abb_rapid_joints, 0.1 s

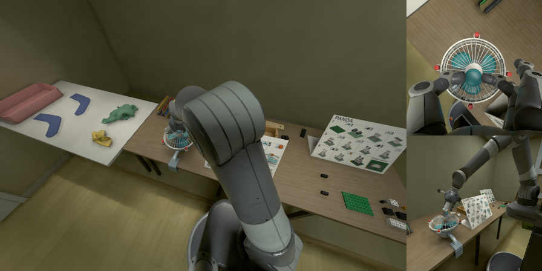R joints -68 29 -21 105 14 27 70, 476 499 211, 29 31 -91, 74 -68 1, 31, tips 0 -29 158, 30 94 177, 0 25 161, -30 94 177. Torso joints 808. Base. Camera 11 181 850, 58 20 -79, 32 -95 0
MoveAbsJ [-68.1,29.3,-21.4,104.7,13.9,27.4,69.7], vmax, fine, tool0;
g_MoveTo 30.6;
Set_thumb [0.0,-29.3,158.5];
Set_index [30.3,94.1,176.5];
Set_middle [0.0,24.6,160.6];
Set_ring [-30.3,93.7,177.0];
Set_torso [808.2];
Set_base [0.0,0.0,0.0];

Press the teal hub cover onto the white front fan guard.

MoveAbsJ [-67.0,30.0,-20.3,104.4,15.0,26.7,69.1], vmax, fine, tool0;
g_MoveTo 15.6;
Set_thumb [0.0,-22.3,155.4];
Set_index [30.3,94.3,176.7];
Set_middle [0.0,14.6,156.5];
Set_ring [-30.3,93.6,177.1];
